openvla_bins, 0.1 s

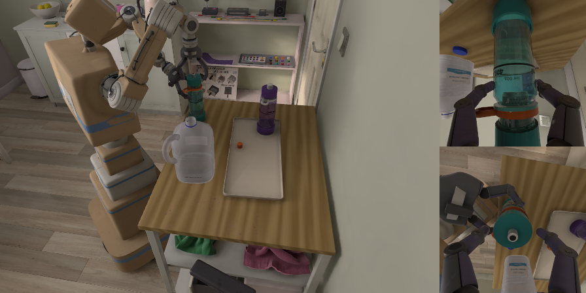R -118 -313 1298, 3 75 66, 100 2 -7, 84, tips 0 -50 146, 0 50 146. L -120 -250 1352, 72 70 1, 55 -57 61, 65, tips 0 45 146, 0 -37 146. Base. Camera 847, -3 -75 -66

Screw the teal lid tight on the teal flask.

128 128 128 128 128 128 169 128 128 128 128 128 128 128 128 128 128 128 128 102 128 128 128 128 128 128 128 128 128
